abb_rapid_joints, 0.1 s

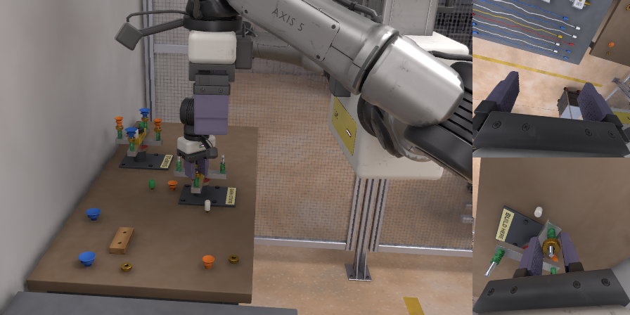R joints 90 51 -117 119 -104 67 -55, 421 -237 982, 0 0 -100, 80 59 0, 31. L joints 153 72 -122 106 115 -112 34, 380 440 1386, 0 0 -100, 0 -100 0, 94. Torso joints 448. Base. Camera 379 1058 1592, -5 -92 -40, -100 4 4
T_ROB_R: MoveAbsJ [90.0,50.9,-117.1,119.3,-104.1,66.6,-55.0], vmax, fine, tool0;
T_ROB_R: g_MoveTo 30.9;
T_ROB_L: MoveAbsJ [152.9,72.0,-122.1,106.3,115.4,-112.3,34.1], vmax, fine, tool0;
T_ROB_L: g_MoveTo 94.0;
Set_torso [447.6];
Set_base [0.0,0.0,0.0];

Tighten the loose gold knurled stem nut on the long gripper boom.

T_ROB_R: MoveAbsJ [91.5,50.5,-118.9,119.5,-103.7,65.6,-83.7], vmax, fine, tool0;
T_ROB_L: MoveAbsJ [152.9,71.9,-122.0,106.3,115.5,-112.3,34.1], vmax, fine, tool0;
